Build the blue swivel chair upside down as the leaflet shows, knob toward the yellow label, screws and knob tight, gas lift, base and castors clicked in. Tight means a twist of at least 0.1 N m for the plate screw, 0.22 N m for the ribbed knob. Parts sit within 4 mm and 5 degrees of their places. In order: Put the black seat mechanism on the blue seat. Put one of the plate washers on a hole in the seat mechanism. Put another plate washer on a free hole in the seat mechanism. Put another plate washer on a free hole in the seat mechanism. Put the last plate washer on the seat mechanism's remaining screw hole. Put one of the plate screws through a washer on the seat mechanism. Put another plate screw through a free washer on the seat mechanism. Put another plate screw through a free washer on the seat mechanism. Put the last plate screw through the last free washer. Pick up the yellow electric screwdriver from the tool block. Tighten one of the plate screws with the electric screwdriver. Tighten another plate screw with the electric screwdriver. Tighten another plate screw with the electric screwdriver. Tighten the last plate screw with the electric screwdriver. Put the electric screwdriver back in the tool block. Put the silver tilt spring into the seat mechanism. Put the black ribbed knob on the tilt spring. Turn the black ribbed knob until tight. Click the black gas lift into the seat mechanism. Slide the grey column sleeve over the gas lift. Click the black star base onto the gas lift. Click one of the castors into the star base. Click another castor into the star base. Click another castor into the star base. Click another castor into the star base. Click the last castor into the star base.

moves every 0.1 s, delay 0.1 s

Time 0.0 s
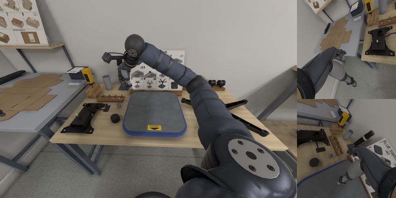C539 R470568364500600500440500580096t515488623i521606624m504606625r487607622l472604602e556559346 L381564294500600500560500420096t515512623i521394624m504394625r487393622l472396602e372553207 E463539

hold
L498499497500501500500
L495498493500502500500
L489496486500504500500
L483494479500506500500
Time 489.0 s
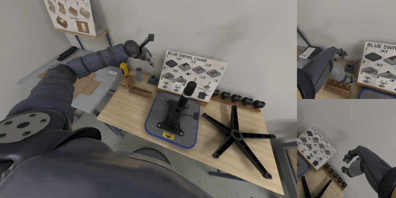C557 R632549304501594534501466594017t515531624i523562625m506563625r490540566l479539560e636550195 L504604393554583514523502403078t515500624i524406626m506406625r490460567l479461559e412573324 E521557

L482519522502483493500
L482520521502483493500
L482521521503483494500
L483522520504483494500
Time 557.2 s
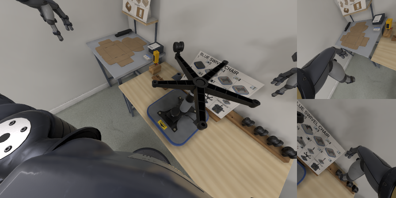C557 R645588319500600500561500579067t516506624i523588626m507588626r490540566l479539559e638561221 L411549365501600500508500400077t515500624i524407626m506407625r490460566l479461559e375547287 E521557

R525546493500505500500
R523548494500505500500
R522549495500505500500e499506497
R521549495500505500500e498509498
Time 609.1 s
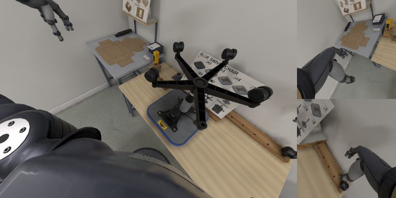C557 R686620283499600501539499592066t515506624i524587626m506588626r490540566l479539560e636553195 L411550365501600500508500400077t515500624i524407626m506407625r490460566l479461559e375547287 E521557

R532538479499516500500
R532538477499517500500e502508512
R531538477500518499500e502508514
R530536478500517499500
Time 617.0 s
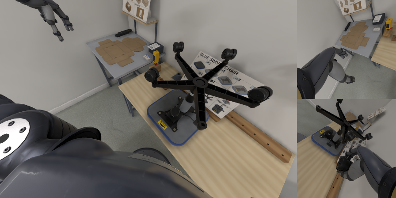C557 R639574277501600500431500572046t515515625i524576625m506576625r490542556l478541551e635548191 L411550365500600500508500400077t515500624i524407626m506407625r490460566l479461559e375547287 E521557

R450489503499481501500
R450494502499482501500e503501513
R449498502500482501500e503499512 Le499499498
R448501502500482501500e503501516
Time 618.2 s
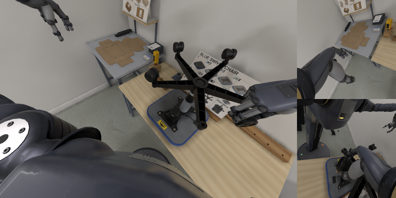C557 R573571278501600500400501497046t515515625i524576625m506576625r490542556l478541551e638551220 L411550365500600500508500400077t515500624i524407626m506407625r490460566l479461559e375547287 E521557

R453492495500482501500
R455492494500483500500
R461493495500485500500
R470496496500488501500
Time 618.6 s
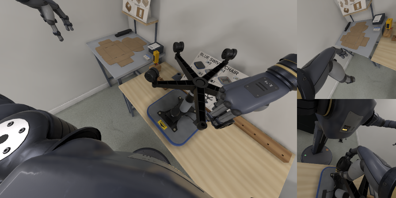C557 R553568276501600500405501470046t515515625i523576625m507576626r490543556l478541551e634549241 L411550365500600500508500400077t515500624i524407626m506407625r490460566l479461559e375547287 E521557

R480500497500492501500
R489502498500495501500
R495502499
hold
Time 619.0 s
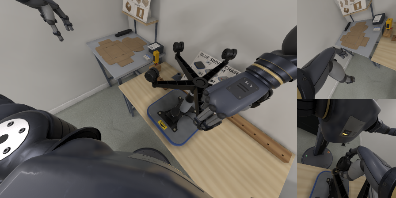C557 R545568275500600500409500459046t515515625i523576625m507576626r490543556l478541551e630549253 L411550365500600500508500400077t515500624i524407626m506407625r490460566l479461559e375547287 E521557

hold
R500500500
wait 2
R501501499501500501500
R502502499501500502500
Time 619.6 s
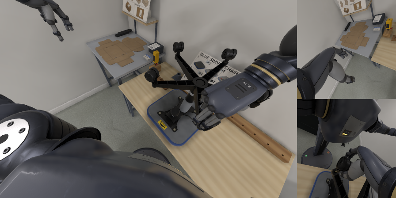C557 R545569275500600500409500460046t515515625i523576625m507576626r490543556l478541551e630549253 L411550365501600500508500400077t515500624i524407626m506407625r490460566l479461559e375547287 E521557

R502504500501500502500
R501505500
R500505500501500501500
R500505500
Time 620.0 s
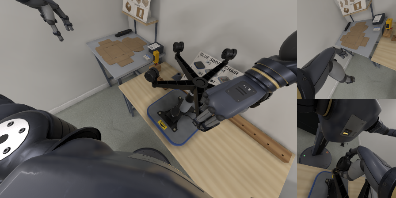C557 R545571275497600501409498459046t516515625i523576625m507576626r490543556l478541551e630551251 L411550365501600500508500400077t515500624i524407626m506407625r490460566l479461559e375547287 E521557

R500505500
R500504500e501498498
hold
hold
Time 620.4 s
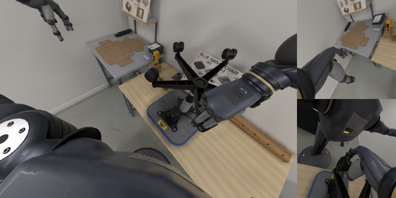C557 R545572275497600502409498459046t516515625i523576625m507576626r490543556l478541551e631552250 L411550365501600500508500400077t515500624i524407626m506407625r490460566l479461559e375547287 E521557

hold
R500504499
R500508499
R500510500
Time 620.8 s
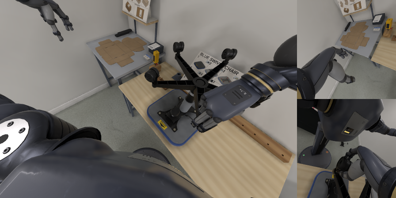C557 R545574275497600502409498459046t516515625i523576625m507576626r490543556l478541551e631552250 L411550365501600500508500400077t515500624i524407626m506407625r490460566l479461559e375547287 E521557

R500510500
R500510500
R501514500
R501516500t504548482i498476494m498476491
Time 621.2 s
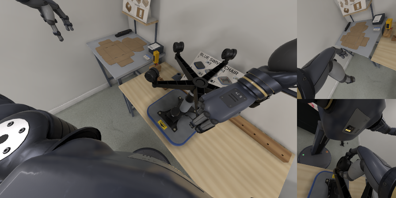C557 R545576275496600502408498460046t515514624i523576625m507576625r490543556l478541551e632554249 L411550365501600500508500400077t515500624i524407626m506407625r490460566l479461559e375547287 E521557

R501518500
R501518501
hold
hold
R502513502
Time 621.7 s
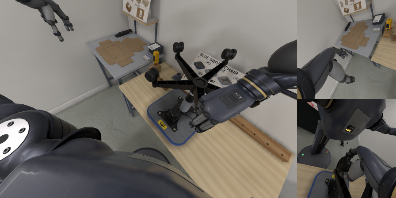C557 R545576275496600503408498460046t514513624i523575625m506575624r490543556l478541551e632554249 L411550365501600500508500400077t515500624i524407626m506407625r490460566l479461559e375547288 E521557

R502508502
R501503502
R501499501
R501497501
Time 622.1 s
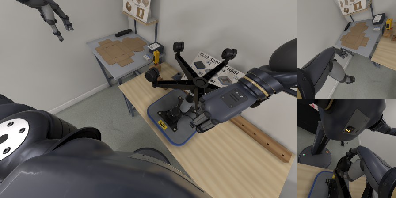C557 R545575275497600502409498459046t514514624i523575625m506575625r490543556l478541551e632553249 L411549365501600500508500400077t515500624i524407626m506407625r490460566l479461559e375547287 E521557

R500495501
hold
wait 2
R500498500t502526495i499487498m500487496
R500499500t500499500i500499500m500499500
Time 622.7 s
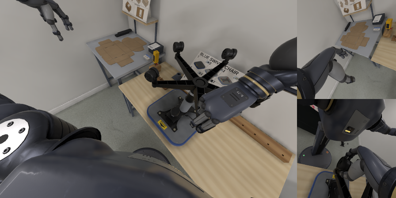C557 R545575275496600501409497459046t515515624i523576625m506576626r490543556l478541551e631554249 L411549365500600500508500400077t515500624i524407626m506407625r490460566l479461559e375547287 E521557

Rt500498500i500501500m500501500
R500500500t500498500i500503500m500503500
Rt500498500i500504500m500504500
Rt500493500i500508500m500507500r500499502l500499501
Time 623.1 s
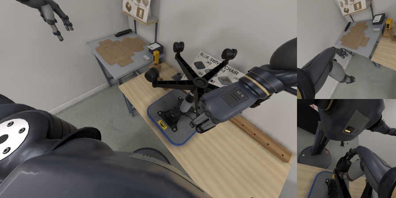C557 R546575275496600502409498460052t515511624i523578625m506578626r490543556l478541551e631554249 L411550365501600500508500400077t515500624i524407626m506407625r490460566l479461559e375547287 E521557

Rt500492500i500510500m500509500r500498504l501497503
Rt500495500i500506500r500499503l500498505
Rt500499500m500503499r500499506
R500500500t500502500i501500500l500500502
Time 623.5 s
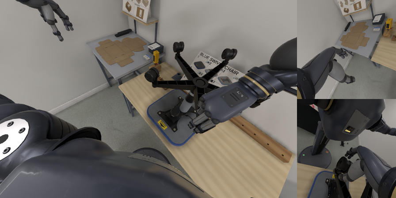C557 R546575275497600502409498460068t515504624i523588625m506587626r490541559l479539554e631554249 L411550365501600500508500400077t515500624i524407626m506407625r490460566l479461559e375547287 E521557

Rt500501500i501501500m500501500r500499505l501500502
R500496500r500500502
R500491500r500500502l500500502
R500484500l500500502
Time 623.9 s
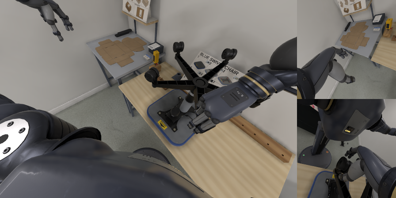C557 R545575275497600502409498459068t515505624i524588625m506588626r490540565l479539557e631553250 L411550365501600500508500400077t515500624i524407626m506407625r490460566l479461559e375547287 E521557

R501479499e499487503
R506476499l500500501e501486498
R513476498500502500500
R523481496500504499500
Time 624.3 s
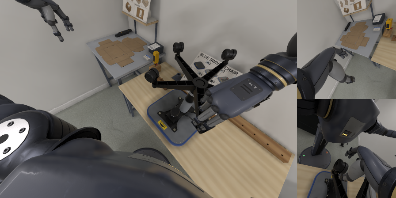C557 R546567275497600502409498459068t515505624i524588625m506588626r490540566l479539559e631549250 L411550365501600500508500400077t515500624i524407626m506407625r490460566l479461559e375547286 E521557

R533487494500506499500
R543493492499508500500
R549496490499509500500
R552498490499509499500
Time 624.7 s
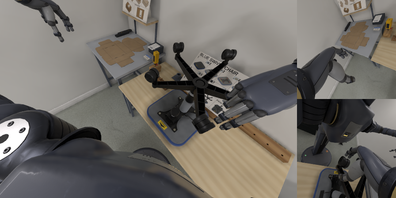C557 R560561273497600502405498468068t515505624i524588625m506588626r490540566l478539559e636548237 L411551365501600500508500400077t515500624i524407626m506407625r490460566l479461559e375547286 E521557

R553499490499510499500
R552499491499512499500
R552499491499513498500
R553501491499514498500
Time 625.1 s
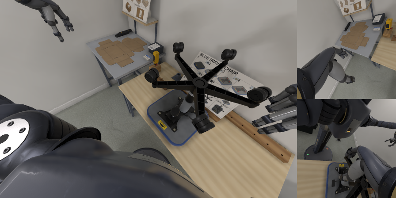C557 R583560269498600501401498483068t515505624i524588625m506588626r490540566l478539559e639550215 L411550365501600500508500400077t515500624i524407626m506407625r490460566l479461559e374547287 E521557

R553502491500514499500
R553502491500512499500
R552502491499510499500
R545502493499507499500
